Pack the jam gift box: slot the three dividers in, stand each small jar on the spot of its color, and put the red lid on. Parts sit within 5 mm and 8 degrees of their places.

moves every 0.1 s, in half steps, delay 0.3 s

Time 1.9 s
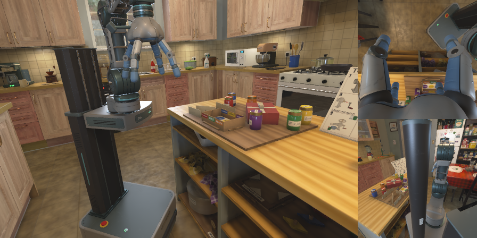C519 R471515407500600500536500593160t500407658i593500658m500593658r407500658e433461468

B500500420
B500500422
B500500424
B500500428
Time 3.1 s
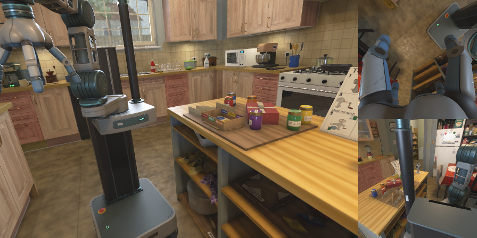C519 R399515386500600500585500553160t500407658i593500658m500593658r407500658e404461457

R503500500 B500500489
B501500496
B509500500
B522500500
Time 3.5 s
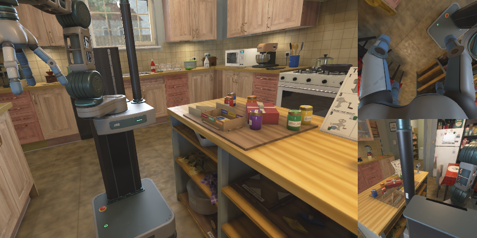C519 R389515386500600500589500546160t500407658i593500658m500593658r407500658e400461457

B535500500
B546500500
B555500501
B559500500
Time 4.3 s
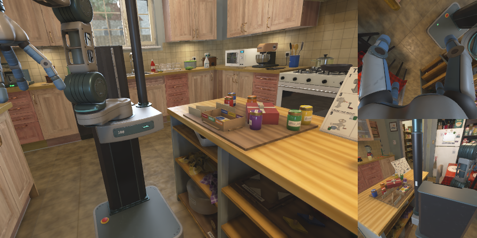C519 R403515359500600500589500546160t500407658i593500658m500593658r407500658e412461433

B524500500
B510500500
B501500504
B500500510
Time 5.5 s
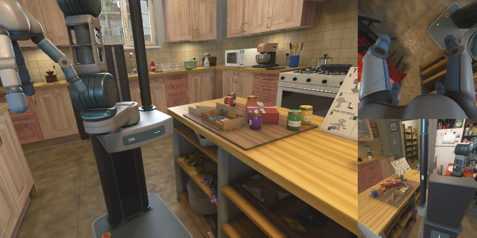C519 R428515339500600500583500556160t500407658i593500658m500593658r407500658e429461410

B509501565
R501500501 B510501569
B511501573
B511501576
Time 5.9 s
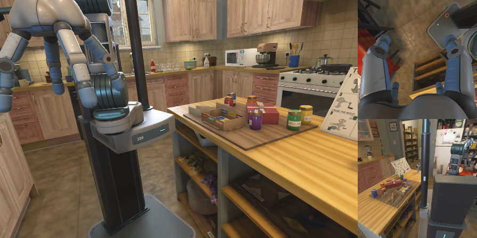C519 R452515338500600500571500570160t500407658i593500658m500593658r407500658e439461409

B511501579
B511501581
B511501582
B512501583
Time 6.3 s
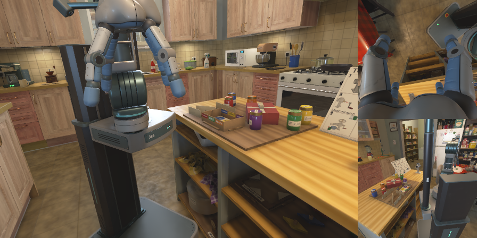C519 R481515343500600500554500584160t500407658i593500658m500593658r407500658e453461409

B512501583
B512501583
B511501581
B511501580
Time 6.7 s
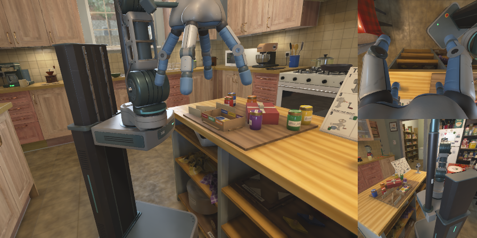C519 R512515357500600500531500595160t500407658i593500658m500593658r407500658e468461413

B511501577
B511501574
B510501571
B509501567
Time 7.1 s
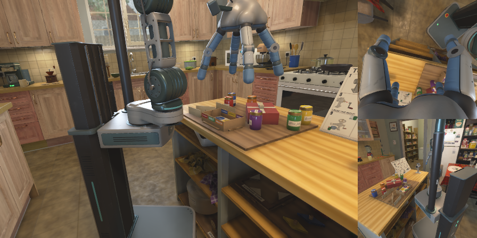C519 R538515377500600500506500600160t500407658i593500658m500593658r407500658e481461421

B508501563
B508501557
B508501552
B507501546
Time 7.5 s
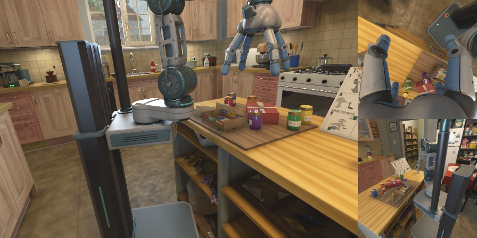C519 R555515399500600500485500599160t500407658i593500658m500593658r407500658e491461430

B505501540
R499500499 B504501534
B504501528
B503501521
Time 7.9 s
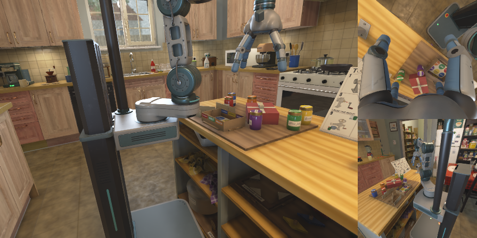C519 R565515417500600500470500595160t500407658i593500658m500593658r407500658e497461439

B502501513
R499498496 B501501506
hold
R500500500
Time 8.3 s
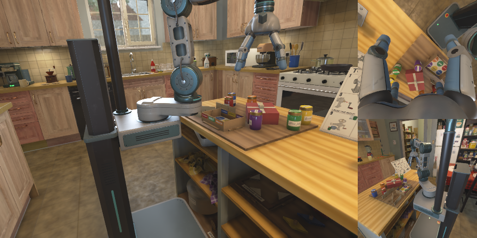C519 R569515427500600500462500593160t500407658i593500658m500593658r407500658e499461443

hold
hold
hold
R500506511500498500500t500502500i498500500m500498500r502500500 B500500500
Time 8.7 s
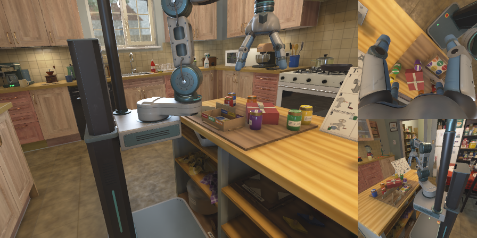C519 R569515427500600500462500592160t500407658i593500658m500593658r407500658e499461444

R499514525499494499500t500512500i488500500m500488500r512500500
R502528548499488496500e484502527
R501540568497482494500t500511499i489500499m500489499r511500499
R503550586497478494500t500511499i490500499m500490499r510500499
R501554593497476494500t500512500i489500500m500489500r511500500
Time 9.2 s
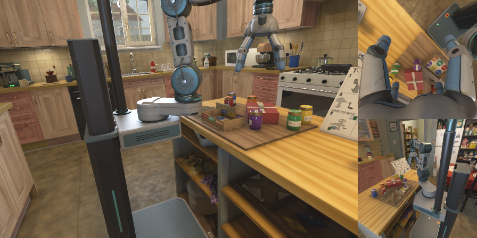C519 R569517430500600500460500592159t500411658i590500658m500589658r411500658e498461445

R501556593496474493500t500513500i488500500m500488500r512500500
R502556595497474491500t500513500i488500500m500488500r512500500
R502556595499476496500t500512500i488500500m500488500r512500500
R502556595499476499500t500512500i488500500m500488500r512500500
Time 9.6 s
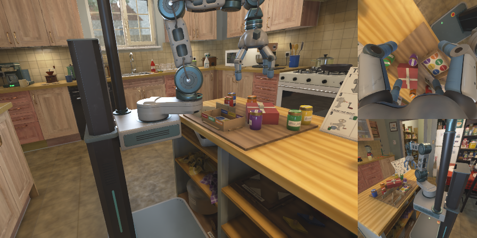C519 R569527446505600498447504585129t500427657i575500657m500575657r425500657e494461450

R504556596500476500500t500512500i488500500m500488500r512500500
R502556598500476500500t500512500i488500500m500488500r512500500
R502556595500478500500t500512500i488500500m500488500r512500500
R502556595500482500500t500512500i488500500m500488500r512500500
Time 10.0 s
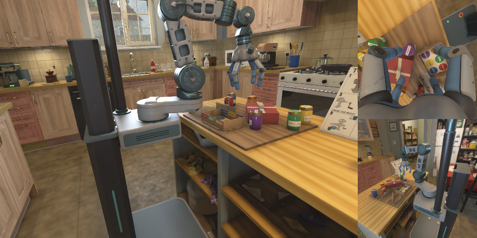C519 R569539466508600497432508573099t500443657i561500658m500561658r439500658e495461454

R502556595500484500500t500512500i488500500m500488500r512500500
R502556595500484500500t500512500i488500500m500488500r512500500
R504558593501482501500t500512500i488500500m500487500r512500500
R502558592501480504500t500505500i488500500m500487500r513500500
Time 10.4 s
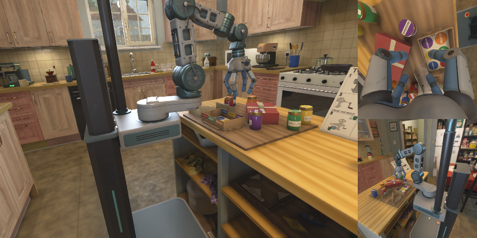C519 R570551486508600498422508562070t500458657i547500658m500547658r453500658e503460461

R504556585501476507500t500505500i488500500m500489500r512500500
R504550574503474509500t500504500i494500500m500494500r506500500
R505540551503476509500t500501499i498500499m500498499r502500499
R504526530503482506500t500506498i492500497m500491497r509500497
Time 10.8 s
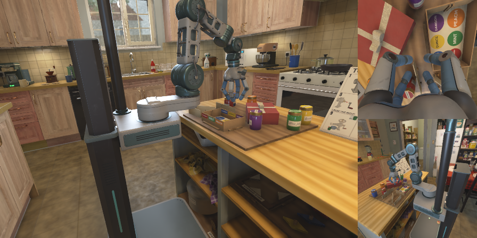C519 R570563506506600498414506551041t500472657i533500658m500532658r468500658e514461474

R501512513503490503500t500501500i498500500m500498500r502500500
hold
hold
R500500497500500500500
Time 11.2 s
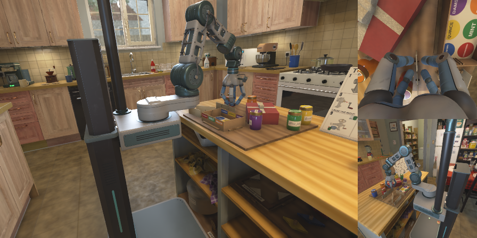C519 R570572518500600499407501536030t500475657i525500657m500525657r475500657e523464483

Rm500501500r499500500
R501504499t500501500i498500499m500498499r502500499
R501510499t500505498i492500497m500492497r508500497
R503520500t500504500i495500500m500496500r504500500
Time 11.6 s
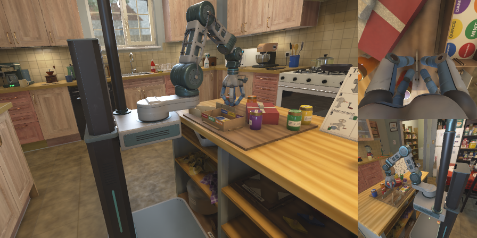C519 R570572519500600500406500534029t500476657i524500657m500524657r476500657e524464483

R500530500t500503501m500497501r503500501
R500532500t500501499i498500499m500498499r502500499
R500526500t500501501i500500501m500500501r500500501
R500516500t500503499i496500499m500496499r504500499
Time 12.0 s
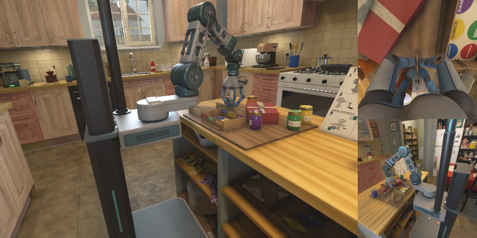C519 R570575518500600500406500535020t500480657i519500656m500519656r481500656e525465484

R500510500t500502501i498500501m500498501r502500501
Rt500504501i497500501m500497501r503500501
R500504500t500504501i497500501m500497501r503500501
Rt500505500i496500500m500496500r504500500
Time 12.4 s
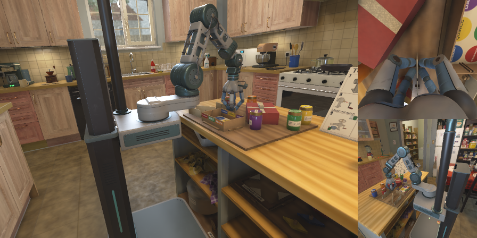C519 R570580518500600500406500535016t500482657i517500657m500517657r483500657e528467486

Rt500506500i495500500m500495500r505500500
Rt500502499i498500499m500498499r502500499
Rt500506496i491500495m500491495r509500495
Rt500510494i485500491m500484491r515500491
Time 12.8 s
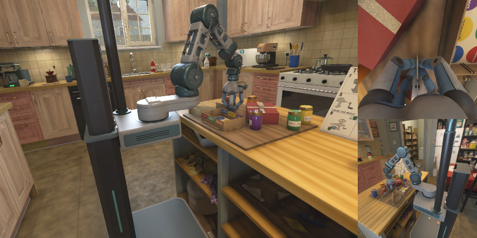C519 R570581518500600500406500535009t500486658i514500658m500514658r486500658e528467486

R500498500t500512493i482500489m500482489r517500489
R500486500i483500490m500483490r516500490
R499472496r516500491
R496448484499500499500i484500491
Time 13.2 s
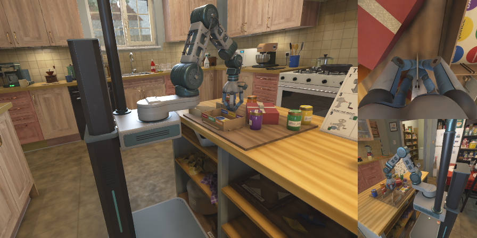C519 R570581518500600500406500535005t500488657i512500657m500512657r488500657e528467486

R489430469
R481430443497500500500
R473442420
R468462403497500500500
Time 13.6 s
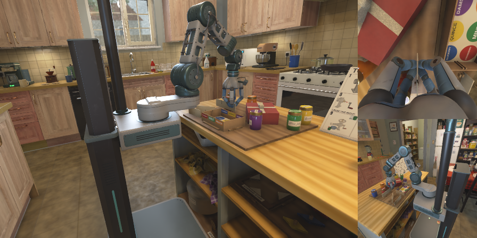C519 R570573516501600500406501535004t500488657i512500656m500512657r488500656e525465483

R465480395
R464494393e442498439
R465500395
R468504400496500501500
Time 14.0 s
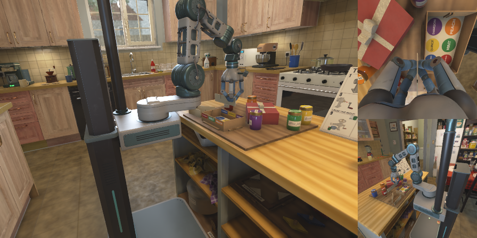C519 R564562499502600498406502535004t500488657i512500656m500512657r488500656e512461469

R471506412
R479510437497500500500
R488512464
R496508484
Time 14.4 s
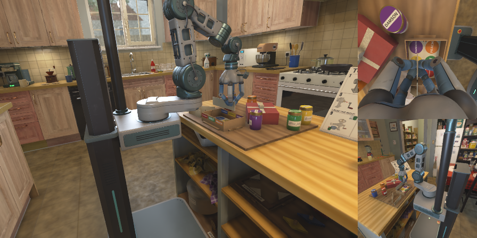C519 R558563477502600497406502534004t500488657i512500656m500512657r488500656e500461456

hold
hold
hold
R501506499
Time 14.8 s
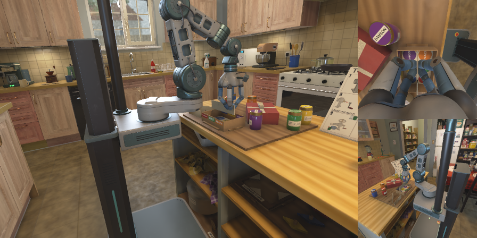C519 R555564470502600497406503534004t500488657i512500656m500512657r488500656e496461452

R501512499500498500500e514498492
R501516499e522498485
R500516500e522498485
R499512501e516498490
R499510504e510500493
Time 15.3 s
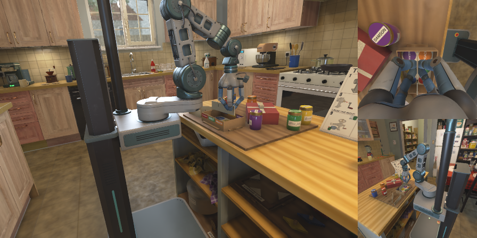C519 R555566470502600496406503534004t500488657i512500656m500512657r488500656e498461452

R499512501501500501500e511500497
R501514499506500503500e514500497
R503514497e516498496
R501514496506500503500t500508496i488500493m500488493r512500494
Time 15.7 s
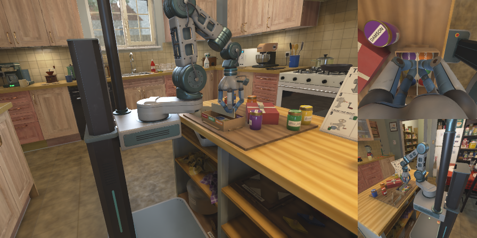C519 R555568471502600496406503534004t500488657i512500656m500512657r488500656e501461449

R500510497504500501500t500503499i496500498m500496498r504500498
Rt500499500i501500500m500501500r499500500
R500502500t500497500i503500500m500503500r497500500
Rt500495500i505500500m500505500r495500500
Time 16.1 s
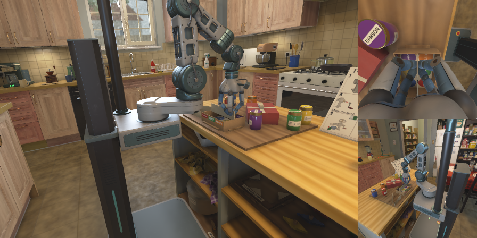C519 R555571470500600500406500534005t500488657i512500657m500512657r488500656e504460449

R500502500t500487500i513500500m500513500r487500500
Rt500487500i513500500m500514500r485500500
Rt500493500i507500500m500508500r492500500
R499498501t500496500i505500500m500505500r495500500
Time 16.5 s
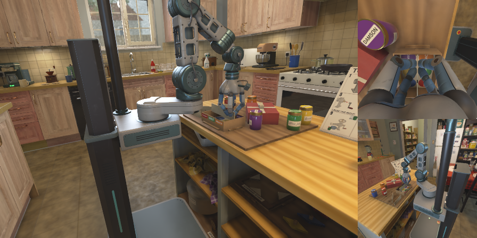C519 R556572470500600501406499534011t500485657i515500657m500515657r485500656e505460449

R497482508500510500500t500486501i514500501m500514501r486500501e490500487
R493466518500522500500t500477501i523500501m500523501r477500501e479500478
R485460534500544500500t500481500e478502477
R479464548500564500500e488502479
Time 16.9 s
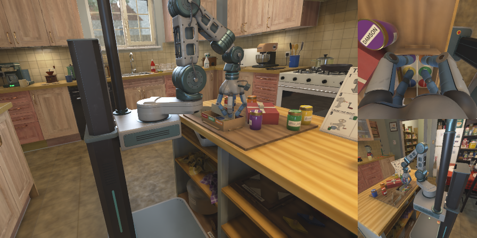C519 R556572470500600500406499534034t500473657i526500657m500527657r473500657e505460449

R476476553499576501500e502500484
R478488549500580500500e514498492
R485500536500564500500e517498498
R490506521501542501500e516498502
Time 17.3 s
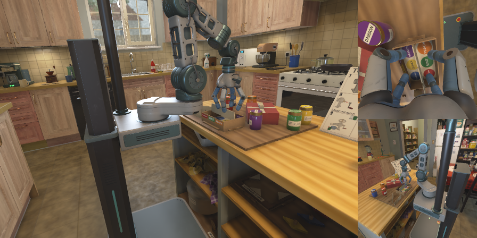C519 R553565477500600500420500560078t500451658i548500658m500548658r452500658e501461444

R496514510501522501500e514500503
R499520504e514500506
R500526500e518500507
R500532500e520502509
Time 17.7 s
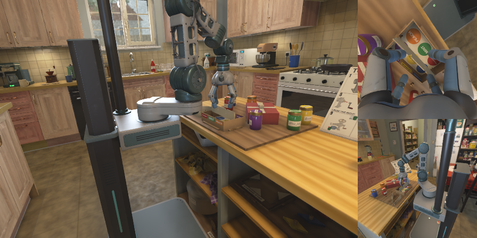C519 R549564484500600499454501589080t500451658i549500658m500550658r450500658e504460443

R500536500e521504510
R499534501e521504510
R499528501e518504510
R500524500e514504509
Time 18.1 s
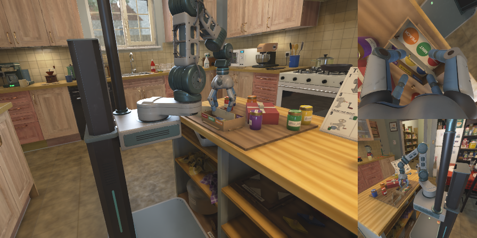C519 R549569485500600500458500591080t500451657i549500658m500550658r450500658e508460445

R500516500
Rm500501500
hold
hold
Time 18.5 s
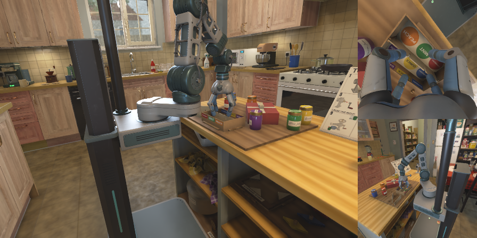C519 R549574485500600500458500591079t500450657i549500658m500549657r450500658e511461447

R499500499
R499488499501498501500
R494474506500484500500m500501501
R488466514500470500500t500506500i493500500m500495501r506500500
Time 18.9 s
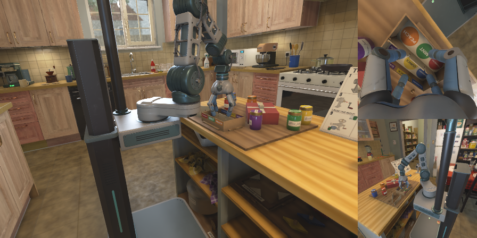C519 R549574485500600500458500591080t500450657i549500658m500549657r450500658e511461447

R478472529500464500500t500512500i487500500m500488500r512500500
R468480542500462500500t500512500i487500500m500488500r512500500
R454488558500462500500t500512500i487500500m500487500r513500500
R443496571500462500500t500512500i487500500m500487500r513500500
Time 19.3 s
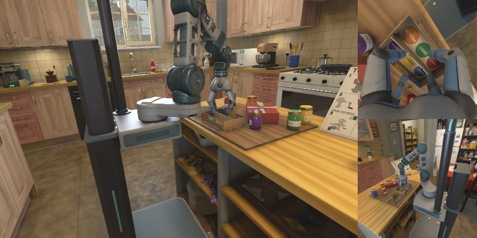C519 R547570486500600500448500585078t500452658i548500658m500549658r451500658e508461444

R438502579500466500500t500512500i487500500m500487500r513500500
R436506581501470501500t500512500m500487500r513500500
R433510584501470501500t500506500i493500500m500494500r506500500
R433512584500466500500t500504500m500495500r505500500
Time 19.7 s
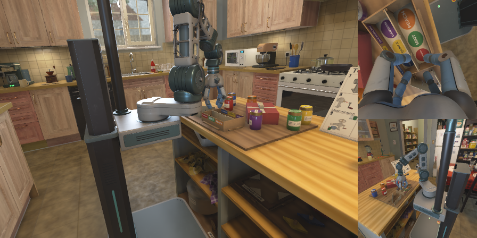C519 R538567498501600500427500568047t500468658i532500658m500534658r467500658e507461447

R439512575500464500500t500505498i491500497m500492497r508500497
R451514561501464501500t500501500i499500500m500498500r502500500
R468514539501470501500
R481512524501476501500i503500501r498500501
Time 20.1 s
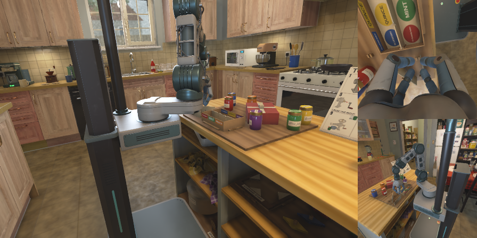C519 R524569515501600500413501549026t500478658i522500658m500523658r477500658e509461459

R490508510500486500500i501500500m500501500
hold
R501500499
hold
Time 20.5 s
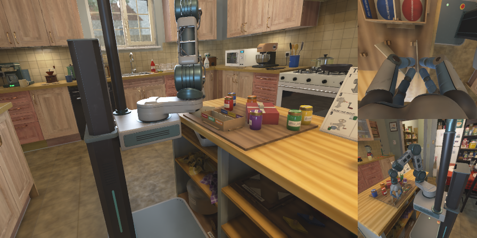C519 R516572525500600500404500528022t500480658i520500658m500520658r480500658e509462468

hold
R500506500
R500514500t500501500i499500500r501500500
R501526499t500504499i494500498m500495498r506500498
